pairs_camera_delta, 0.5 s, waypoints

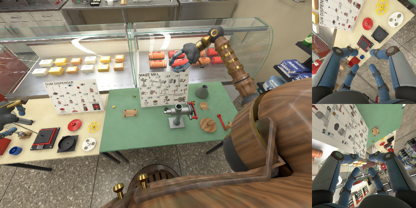R 125 -260 809, -69 40 60, -70 -16 -70, 48, tips 0 -34 179, 34 0 179, 0 34 179, -34 0 179. L -668 83 571, -32 29 90, 94 22 26, 56, tips 0 38 179, 38 0 179, 0 -38 179, -37 0 179. Base. Camera 901, 0 -57 -82

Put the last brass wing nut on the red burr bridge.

R: position x=-4 y=+0 z=-1 rotation rx=+0.0 ry=+0.3 rz=-0.3 grip=+1 thumb thumb_x=+0 thumb_y=+0 thumb_z=+0 index index_x=+0 index_y=+0 index_z=+0 middle middle_x=+0 middle_y=+0 middle_z=+0 ring ring_x=+0 ring_y=+0 ring_z=+0 | L: position x=-4 y=+2 z=+1 rotation rx=+0.0 ry=+0.3 rz=-0.2 grip=+1 thumb thumb_x=+0 thumb_y=+0 thumb_z=+0 index index_x=+0 index_y=+0 index_z=+0 middle middle_x=+0 middle_y=+0 middle_z=+0 ring ring_x=+0 ring_y=+0 ring_z=+0 | base forward=+61 left=+42 turn_left=+5.7
